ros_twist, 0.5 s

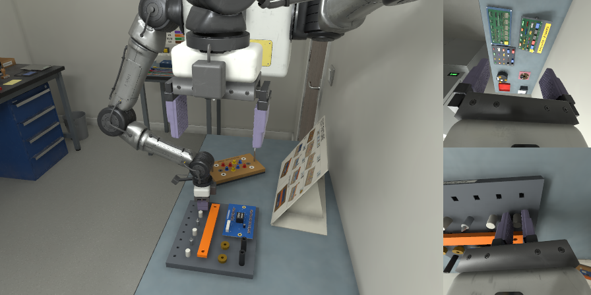R 121 -97 40, 0 0 -100, -98 -21 0, 19. L 609 90 607, 0 0 -100, 0 100 0, 94. Base. Camera 948 179 779, -84 -21 -50, -24 97 0

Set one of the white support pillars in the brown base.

right_twist: {linear: {x: 0.000, y: 0.000, z: 0.020}, angular: {x: 0.00, y: 0.00, z: 0.00}}
right_gripper: {position: 0.008}
left_twist: {linear: {x: 0.000, y: 0.000, z: 0.000}, angular: {x: 0.00, y: 0.00, z: 0.00}}
left_gripper: {position: 0.094}
cmd_vel: {linear: {x: 0.000, y: 0.000}, angular: {z: 0.000}}
